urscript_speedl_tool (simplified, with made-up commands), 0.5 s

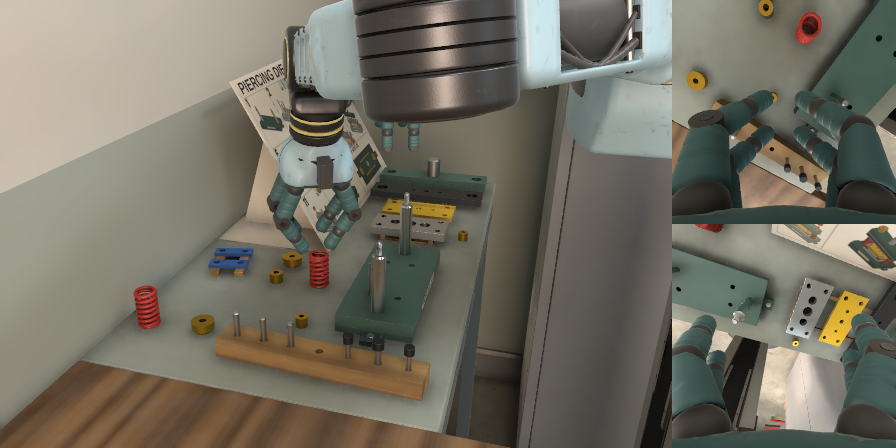R 87 257 935, 0 100 0, -2 0 100, 112, tips 19 -66 131, 19 66 131, -19 66 131, -19 -66 131. L -30 326 718, -5 98 20, 96 0 29, 18, tips 19 17 132, 19 -17 131, -19 -17 131, -19 18 131. Base. Camera 1273, 0 40 92, 100 1 0

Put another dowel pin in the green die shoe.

right: speedl(in_tool([0.000, -0.002, 0.000, 0.00, 0.00, 0.00]), a=5)
right: rq_move(0)
right: set_thumb([0.000, 0.000, 0.000])
right: set_index([0.000, 0.000, 0.000])
right: set_middle([0.000, 0.000, 0.000])
right: set_ring([0.000, 0.000, 0.000])
left: speedl(in_tool([-0.120, -0.048, 0.101, -0.04, 0.01, 0.27]), a=5)
left: rq_move(215)
left: set_thumb([0.000, 0.000, 0.000])
left: set_index([0.000, 0.000, 0.000])
left: set_middle([0.000, 0.000, 0.000])
left: set_ring([0.000, 0.000, 0.000])
set_base([0.000, 0.000, 0.000])
